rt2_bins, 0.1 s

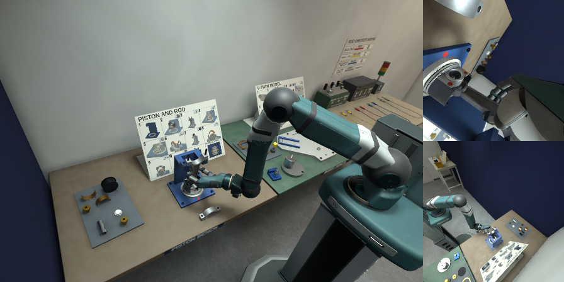R 394 -465 145, 3 -99 -11, 100 3 2, 24, tips 15 27 124, 24 66 125, 7 67 125. Base. Camera 774 140 856, -47 -64 -61, -85 52 10

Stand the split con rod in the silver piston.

0 128 126 127 133 128 127 231 128 128 128 128 128 128 128 128 128 128 128 128
